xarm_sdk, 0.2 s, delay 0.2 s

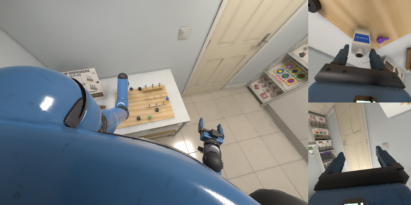R 392 -202 315, 94 4 -34, -4 100 0, 94. L 522 541 97, 12 32 -94, -94 34 0, 62. Base. Camera 90 27 908, 44 19 -88, 40 -92 0
right.set_servo_cartesian([391.9, -202.5, 314.6, -179.9, 69.9, -177.8])
right.set_gripper_position(850)
left.set_servo_cartesian([522.2, 540.6, 96.9, 180.0, 20.0, -109.9])
left.set_gripper_position(565)
base.move(0.0, 0.0, 0.0)

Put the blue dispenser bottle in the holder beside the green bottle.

right.set_servo_cartesian([391.8, -202.5, 314.6, -179.9, 69.9, -177.8])
left.set_servo_cartesian([521.7, 539.8, 85.4, 180.0, 20.1, -109.9])
